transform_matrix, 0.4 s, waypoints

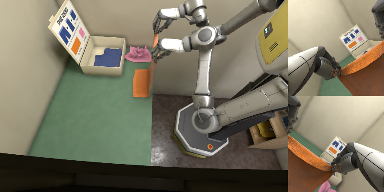R 612 -119 1143, 40 9 -91, 89 22 41, 0, tips 17 43 135, 26 56 136, 6 55 137, -11 52 131. L 570 88 1144, 40 6 -91, -90 -14 -41, 0, tips 17 -42 135, 26 -56 136, 7 -56 136, -11 -51 132. Base. Camera 520 609 1654, 10 -49 -87, -97 -25 3
right matrix: -0.238 0.886 0.397 0.612 0.971 0.220 0.091 -0.119 -0.006 0.407 -0.913 1.143; gripper: 0.000; thumb: 0.017 0.043 0.135; index: 0.026 0.056 0.136; middle: 0.006 0.055 0.137; ring: -0.011 0.052 0.131
left matrix: 0.147 -0.902 0.405 0.570 -0.989 -0.135 0.059 0.088 0.001 -0.409 -0.912 1.144; gripper: 0.000; thumb: 0.017 -0.042 0.135; index: 0.026 -0.056 0.136; middle: 0.007 -0.056 0.136; ring: -0.011 -0.051 0.132
base: 0.000 0.000 0.000

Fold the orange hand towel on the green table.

right matrix: -0.239 0.887 0.395 0.592 0.971 0.221 0.093 -0.122 -0.005 0.406 -0.914 1.122; thumb: 0.022 0.079 0.118; index: 0.020 0.035 0.127; middle: 0.005 0.044 0.130; ring: -0.011 0.051 0.131
left matrix: 0.146 -0.904 0.403 0.550 -0.989 -0.134 0.058 0.083 0.001 -0.407 -0.913 1.123; thumb: 0.021 -0.075 0.118; index: 0.021 -0.036 0.127; middle: 0.006 -0.045 0.130; ring: -0.011 -0.052 0.132
